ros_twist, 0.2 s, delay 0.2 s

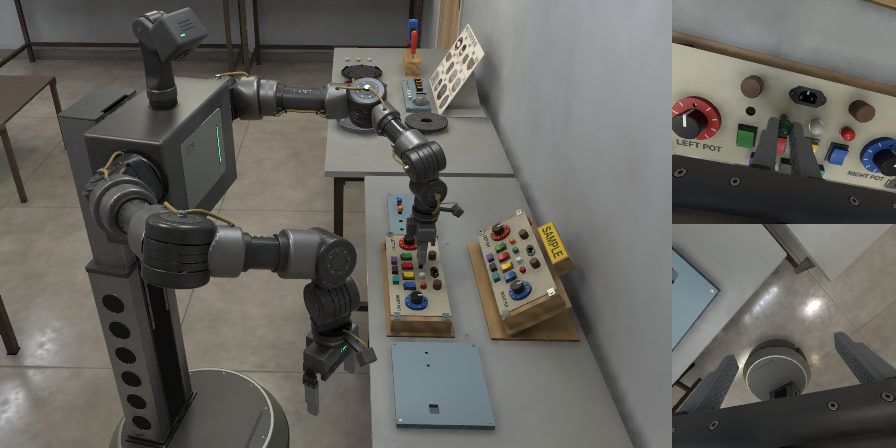R 535 -404 179, 0 0 -100, -32 -95 0, 110. L 629 172 82, 0 0 -100, 22 -98 0, 14. Camera 739 -1207 1069, -20 82 -54, 97 24 0

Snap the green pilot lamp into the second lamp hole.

right_twist: {linear: {x: 0.000, y: 0.000, z: 0.000}, angular: {x: 0.00, y: 0.00, z: 0.00}}
right_gripper: {position: 0.110}
left_twist: {linear: {x: 0.001, y: 0.000, z: -0.024}, angular: {x: 0.00, y: 0.00, z: 0.00}}
left_gripper: {position: 0.000}
